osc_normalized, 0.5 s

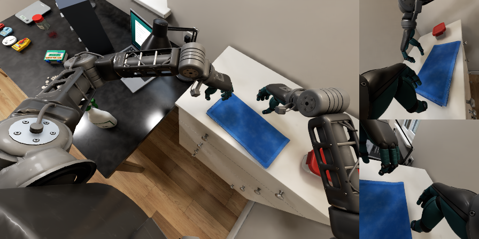R 621 11 276, -3 -3 -100, 63 77 -4, 44, tips 15 18 124, 21 76 125, 4 76 125, -13 77 122. L 507 156 283, 2 -1 -100, -77 63 -3, 44, tips 15 -18 124, 21 -76 126, 4 -76 125, -13 -76 122. Base. Head 47 69. Camera 198 41 806, 25 26 -93, 73 -69 0

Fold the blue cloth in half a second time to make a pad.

[-0.114, 0.649, -0.145, -0.015, 0.016, 0.248, 0.09, 0.000, 0.000, 0.000, 0.000, 0.000, 0.000, 0.000, 0.000, 0.000, 0.000, 0.000, 0.000, -0.029, -0.158, -0.163, -0.006, -0.011, -0.148, 0.09, 0.000, 0.000, 0.000, 0.000, 0.000, 0.000, 0.000, 0.000, 0.000, 0.000, 0.000, 0.000, 0.000, 0.000, 0.000, 0.000, 0.000]
